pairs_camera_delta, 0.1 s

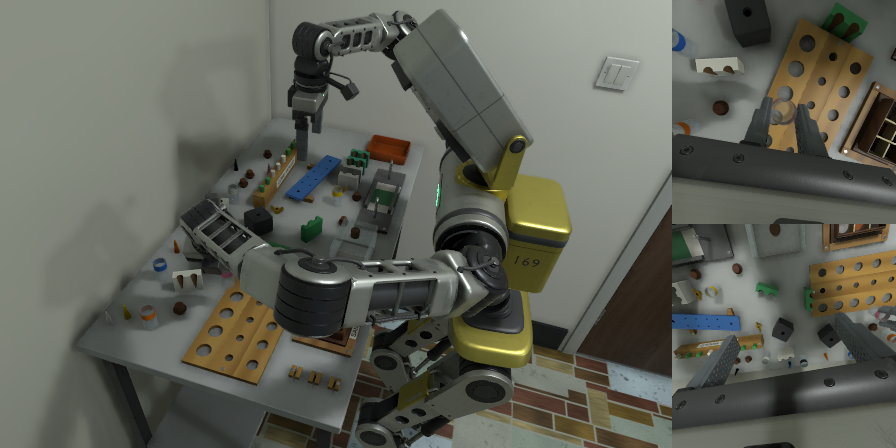R -56 -178 1020, -6 77 64, -22 61 -76, 110. L -225 88 978, -3 44 90, 99 10 -2, 27. Base. Camera 833, 6 -77 -64

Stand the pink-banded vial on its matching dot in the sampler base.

R: position x=+0 y=+0 z=+0 rotation rx=+0.0 ry=+0.0 rz=+0.0 | L: position x=+64 y=+3 z=+4 rotation rx=-0.5 ry=+5.6 rz=+4.2 grip=-3 | base forward=+0 left=+0 turn_left=+0.0
